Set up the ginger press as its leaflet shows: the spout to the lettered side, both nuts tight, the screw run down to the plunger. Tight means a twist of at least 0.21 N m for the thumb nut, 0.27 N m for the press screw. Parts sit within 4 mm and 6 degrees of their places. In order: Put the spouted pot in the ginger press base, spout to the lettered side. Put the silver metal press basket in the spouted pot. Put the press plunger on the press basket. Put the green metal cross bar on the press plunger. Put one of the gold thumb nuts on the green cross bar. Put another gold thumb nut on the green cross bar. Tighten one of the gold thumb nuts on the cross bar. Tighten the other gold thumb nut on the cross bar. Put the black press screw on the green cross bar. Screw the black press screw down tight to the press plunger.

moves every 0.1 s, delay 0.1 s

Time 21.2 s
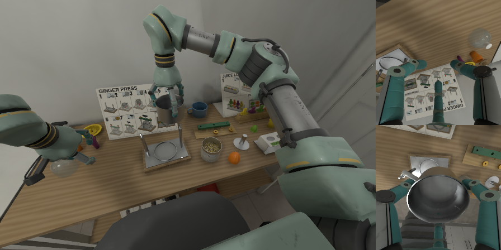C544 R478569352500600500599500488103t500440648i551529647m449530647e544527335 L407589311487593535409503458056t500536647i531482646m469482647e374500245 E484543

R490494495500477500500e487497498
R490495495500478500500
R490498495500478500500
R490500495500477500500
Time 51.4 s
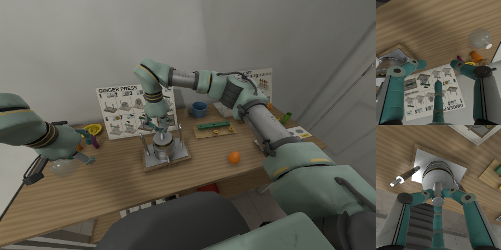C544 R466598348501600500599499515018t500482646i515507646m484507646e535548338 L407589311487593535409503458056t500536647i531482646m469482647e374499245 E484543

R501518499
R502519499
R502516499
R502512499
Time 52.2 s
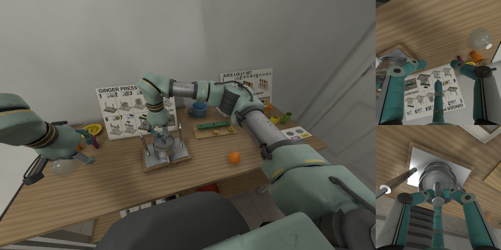C544 R466607348501600500599499515018t500482646i515507646m484508646e535554338 L407589311487593535409503458056t500536647i531482646m469482647e374499245 E484543

Rt500506497i490495495m511495495
R502496499t500501499i498499499m503499499
R502489499t500499500i501501500m499500500
R502480500t500498500i502501500m498501500
R503470507500504500500t500497500i502502500m497502500
R506466517500509500500t500495500i506504500m495504500
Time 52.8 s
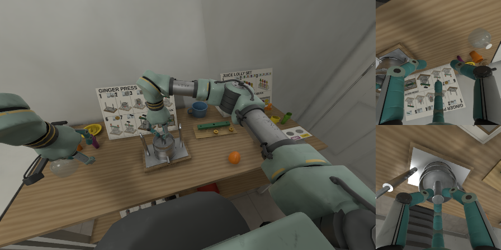C544 R466603348501600500599499515023t500480646i517508647m482508647e535550338 L407589311487593535409503458056t500536647i531482646m469482647e374499245 E484543

R511474533501516500500t500486500i512508500m488508499
R515486546502520501500t500481501i517511500m483511500
R519498555502523501500m486509500
R521504558502523501500i509506500
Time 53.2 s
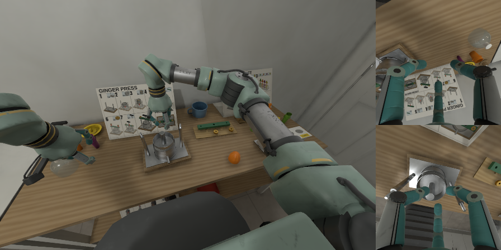C544 R469595357501600500600499500046t500468646i526514647m473515647e536545338 L407589311487593535409503458056t500536647i531482646m469482647e374499245 E484543

R524507557502524501500i504503500
R527509554502524501500
R532509550502524501500
R537510547502523501500
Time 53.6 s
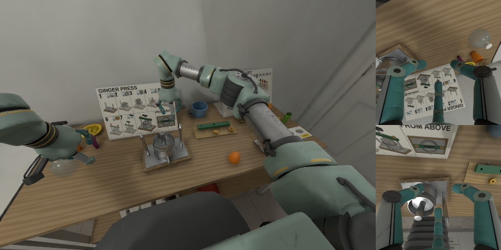C544 R477598380500600502595500468065t500459647i535520647m465520647e535546337 L407589311487593535409503458056t500536647i531482646m469482647e374499244 E484543

R543510541503523501500
R549510535503524501500
R554510527502524501500e524514502
R558510519502524502500
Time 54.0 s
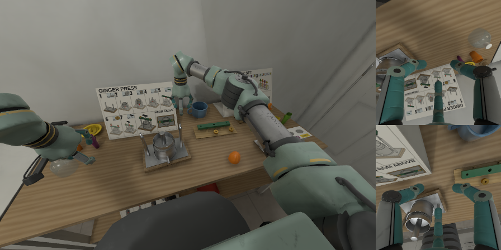C544 R492602394500600504582502443066t500459647i535520647m465520647e540549338 L407589311487593535409503458056t500536647i531482646m469482647e374499244 E484543

R560512511502524502500
R561513506502524502500
R560515500501523502500
R559518497501523502500
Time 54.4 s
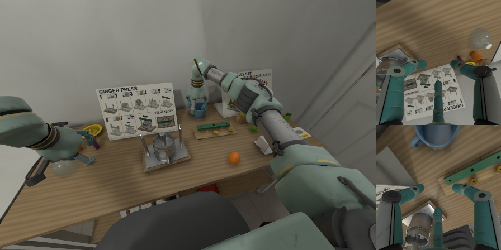C544 R512608399499600506562505422066t500459647i535520647m465520647e557556338 L407590311487593535409503458056t500536647i531482646m469482647e374500245 E484543

R557522494501523502500
R554528493501524502500
R546535493501524502500
R536541494501522502500
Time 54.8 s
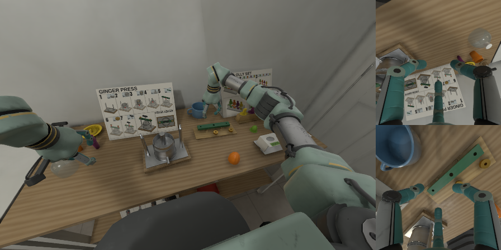C544 R529615398498600507541507409066t500459647i535520647m465520647e570561335 L407590311487593535409503458056t500536647i531482646m469482647e373500245 E484543

R522538495501516501500
R511530497500511501500
R503517498
R500508498
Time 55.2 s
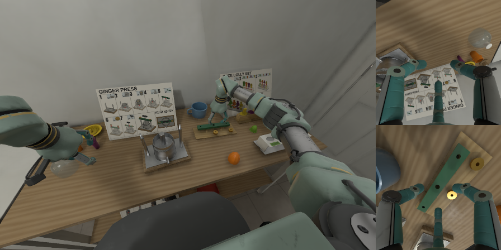C544 R538628396498600509521509403066t500459647i535520647m465520647e577570331 L407590311487593535409503458056t500536647i531482646m469482647e373500245 E484543

hold
hold
hold
hold
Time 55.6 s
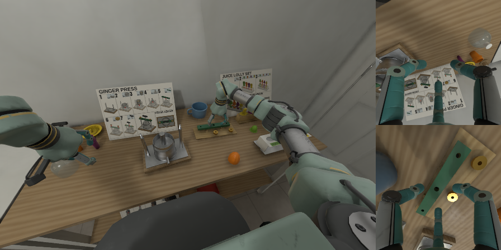C544 R539630396498600508519509402066t500459647i535520647m465520647e578571331 L407590311487593535409503458056t500536647i531482646m469482647e373500245 E484543

hold
hold
R499499499
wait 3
R500503498t500501500i499500500m501500500
R499509498t500505499i495497499m506497499
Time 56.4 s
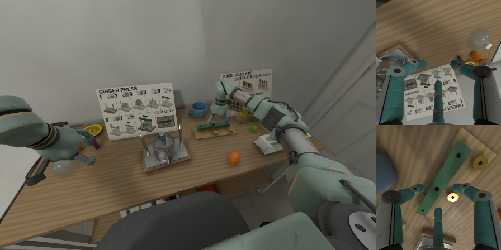C544 R538630396498600508519509402066t500459647i535520647m465520647e577571331 L407590311487593535409503458056t500536647i531482646m469482647e373500245 E484543

R499516498t500503500i498499500m503499500
R499521499501501500500t500505499i494496499m506496499
R500520499t500499500i500500501m499500500
R500517498t500499500i501500500
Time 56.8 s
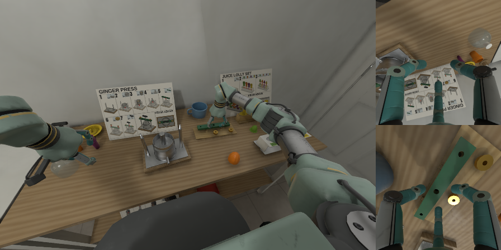C544 R538635396498600508519509402058t500463647i532519646m468519646e577574331 L407590311487593535409503458056t500536647i531482646m469482647e373500245 E484543

R501509498
Ri501501500
hold
hold
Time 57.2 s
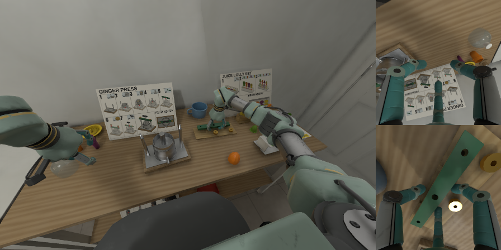C544 R538640396498600509518509402060t500462647i533519647m467519646e576577330 L407590311487593535409503458056t500536647i531482646m469482647e373500245 E484543

hold
Rt500508500i493496500m507496500
Rt500512500i490494500m510494500
Rt500512500i490494500m510494500
Rt500502499i497498499m503498499
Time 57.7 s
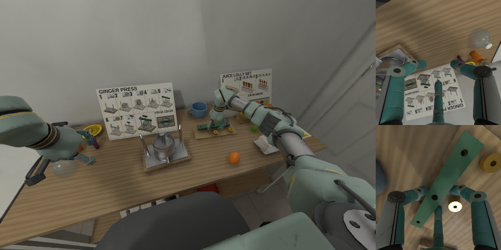C544 R538640396498600509518509402045t500470647i527515647m473515647e576577330 L407590311487593535409503458056t500536647i531482646m469482647e373500245 E484543

Rt500504497i495496497m505496497
Rt500508496i491493495m509494495
Rt500510496m509493496
Rt500511497
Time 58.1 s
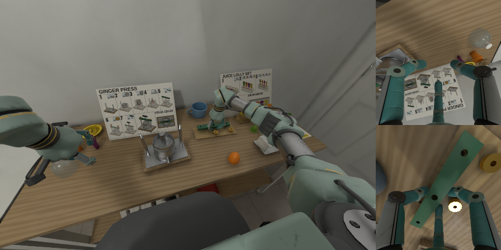C544 R538640396498600509518509402038t500470646i521514645m479514644e576577330 L407590311487593535409503458056t500536647i531482646m469482647e373500245 E484543

R500493499i496494499m503494499
R500485499t500511497i497493499m502493499
R499471498500499500500
R497456497t500510497i494494497m506494497
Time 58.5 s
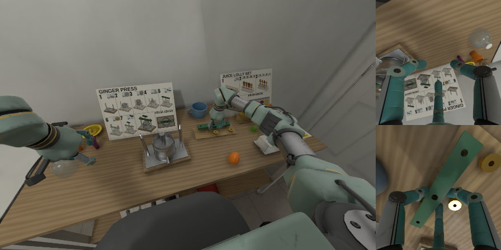C544 R538637396498600509518509402036t500470646i520514645m480514645e577575330 L407590311487593535409503458056t500536647i531482646m469482647e373500245 E484543

R492443493500498500500e501474506
R486436489500498500500
R479436484500497500500
R473439480
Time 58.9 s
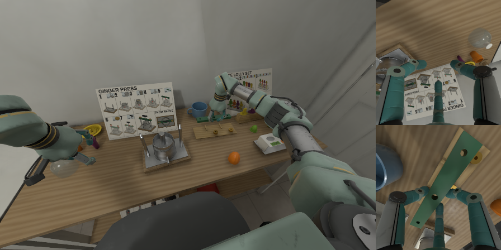C544 R534617393498600509521509403034t500470646i518514644m482514644e578564332 L407589311487593535409503458056t500536647i531482646m469482647e373499245 E484543

R466445475500498499500
R460451470499498499500
R455457467499497500500
R452463465499497500500
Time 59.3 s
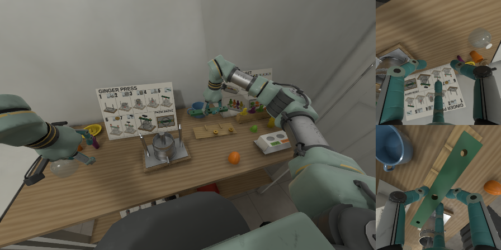C544 R521600384498600509523509403034t500470646i518514644m482514644e575555334 L407589311487593535409503458056t500536647i531482646m469482647e374499245 E484543

R450469463
R448474462500498500500
R447477461500498500500i497494498m503494499
R447479461500497500500
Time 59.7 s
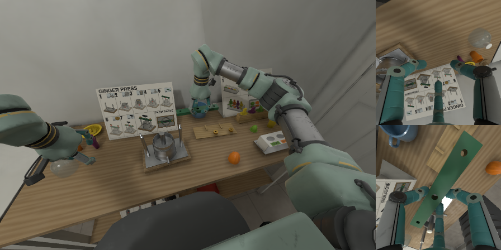C544 R506591374498600509526509404034t500470646i518514644m482514644e569550336 L407589311487593535409503458056t500536647i531482646m469482647e374499245 E484543

R447480460500497500500
R447482460
R446484460499498501500
R446486460499497501500i497493498m503493498
